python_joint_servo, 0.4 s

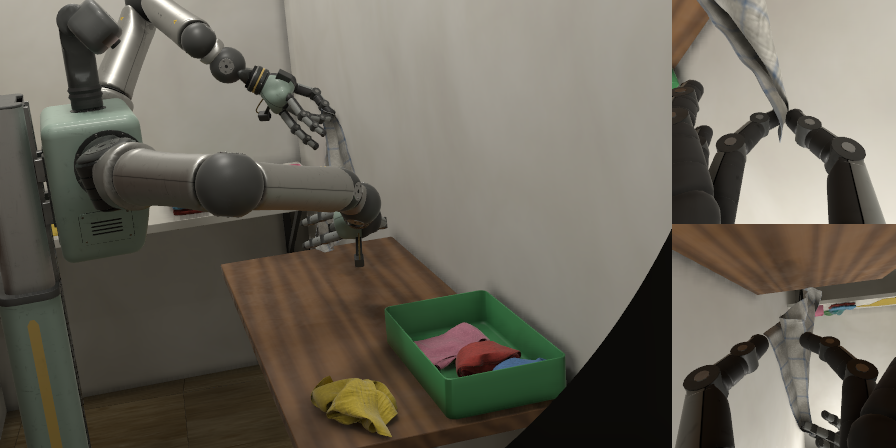R joints 105 70 -119 115 -17 27 -18, 532 -145 156, 22 86 -47, -97 25 0, 28, tips 0 -24 145, 23 103 129, 0 22 146, -23 103 129. L joints 152 29 -116 132 -55 -15 51, 546 46 369, 81 -24 -53, 53 69 50, 0, tips 0 10 146, 23 -78 145, 0 -6 149, -23 -78 145. Torso joints 648. Base. Camera -3 -1859 686, 27 92 -27, 95 -30 -9
right.servo_j([1.838, 1.219, -2.085, 2.002, -0.294, 0.476, -0.311])
right.gripper.move(0.028)
right.move_thumb(0.000, -0.024, 0.145)
right.move_index(0.023, 0.103, 0.129)
right.move_middle(0.000, 0.022, 0.146)
right.move_ring(-0.023, 0.103, 0.129)
left.servo_j([2.646, 0.508, -2.028, 2.302, -0.957, -0.254, 0.893])
left.gripper.move(0.000)
left.move_thumb(0.000, 0.010, 0.146)
left.move_index(0.023, -0.078, 0.145)
left.move_middle(0.000, -0.006, 0.149)
left.move_ring(-0.023, -0.078, 0.145)
torso.move(0.648)
base.move(0.000, 0.000, 0.000)

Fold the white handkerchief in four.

right.servo_j([1.838, 1.220, -2.085, 2.002, -0.293, 0.477, -0.312])
right.move_index(0.023, 0.102, 0.130)
right.move_middle(0.000, 0.022, 0.147)
left.servo_j([2.647, 0.507, -2.027, 2.299, -0.960, -0.252, 0.894])
left.move_thumb(0.000, 0.000, 0.141)
left.move_middle(0.000, 0.013, 0.140)
